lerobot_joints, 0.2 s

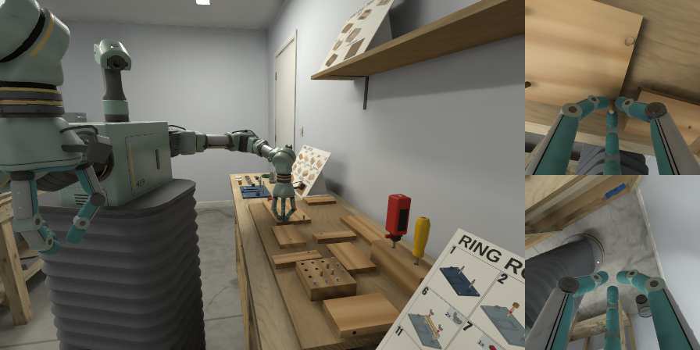R joints 23 102 10 129 -111 137 -63, 252 -419 315, 0 0 -100, -59 -81 0, 16, tips 0 -16 147, 14 8 146, -14 8 146. L joints 86 55 -97 103 -124 96 -5, 478 313 61, 0 0 -100, 91 -42 0, 12, tips 0 14 146, 12 -8 147, -12 -8 146. Torso joints 405. Base. Camera 558 -668 462, -16 96 -22, 99 17 -1
{"right_j1.pos": 22.8, "right_j2.pos": 102.0, "right_j3.pos": 9.7, "right_j4.pos": 128.7, "right_j5.pos": -111.4, "right_j6.pos": 136.7, "right_j7.pos": -63.4, "right_grip.pos": 11, "right_thumb_x.pos": 0.0, "right_thumb_y.pos": -15.8, "right_thumb_z.pos": 146.7, "right_index_x.pos": 13.7, "right_index_y.pos": 7.7, "right_index_z.pos": 146.3, "right_middle_x.pos": -13.7, "right_middle_y.pos": 8.2, "right_middle_z.pos": 146.1, "left_j1.pos": 85.8, "left_j2.pos": 55.1, "left_j3.pos": -97.1, "left_j4.pos": 103.5, "left_j5.pos": -124.3, "left_j6.pos": 96.4, "left_j7.pos": -4.8, "left_grip.pos": 9, "left_thumb_x.pos": 0.0, "left_thumb_y.pos": 13.7, "left_thumb_z.pos": 146.1, "left_index_x.pos": 12.3, "left_index_y.pos": -7.9, "left_index_z.pos": 147.0, "left_middle_x.pos": -12.1, "left_middle_y.pos": -7.7, "left_middle_z.pos": 146.4, "t1.pos": 404.9, "forward.pos": 0.0, "left.pos": 0.0, "turn_left.pos": 0.0}

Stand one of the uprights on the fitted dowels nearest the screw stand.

{"right_j1.pos": 22.9, "right_j2.pos": 102.0, "right_j3.pos": 9.6, "right_j4.pos": 128.7, "right_j5.pos": -111.4, "right_j6.pos": 136.7, "right_j7.pos": -63.4, "right_grip.pos": 11, "right_thumb_x.pos": 0.0, "right_thumb_y.pos": -15.8, "right_thumb_z.pos": 146.4, "right_index_x.pos": 14.1, "right_index_y.pos": 7.5, "right_index_z.pos": 146.2, "right_middle_x.pos": -14.0, "right_middle_y.pos": 8.4, "right_middle_z.pos": 146.2, "left_j1.pos": 86.4, "left_j2.pos": 55.2, "left_j3.pos": -97.0, "left_j4.pos": 103.7, "left_j5.pos": -124.1, "left_j6.pos": 97.0, "left_j7.pos": -5.0, "left_grip.pos": 10, "left_thumb_x.pos": 0.0, "left_thumb_y.pos": 14.8, "left_thumb_z.pos": 146.1, "left_index_x.pos": 12.6, "left_index_y.pos": -8.0, "left_index_z.pos": 147.0, "left_middle_x.pos": -12.5, "left_middle_y.pos": -8.1, "left_middle_z.pos": 146.8, "t1.pos": 404.9, "forward.pos": 0.0, "left.pos": 0.0, "turn_left.pos": 0.0}
